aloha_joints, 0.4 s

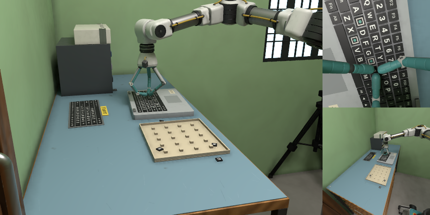R joints 117 63 -121 88 100 -79 67, 604 -498 19, 0 0 -100, 71 -71 0, 7, tips 0 -11 167, 8 5 167, -8 4 167. Torso joints 283. Base. Camera 796 734 415, -19 -93 -33, -98 20 0
[2.038, 1.098, -2.111, 1.542, 1.743, -1.373, 1.169, 0.04, 0.000, -0.011, 0.167, 0.008, 0.005, 0.167, -0.008, 0.004, 0.167, 0.283, 0.000, 0.000, 0.000]

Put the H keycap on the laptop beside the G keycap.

[2.097, 1.091, -2.124, 1.888, 1.703, -1.358, 1.041, 0.14, 0.000, -0.018, 0.167, 0.016, 0.009, 0.167, -0.016, 0.009, 0.167, 0.282, 0.000, 0.000, 0.000]
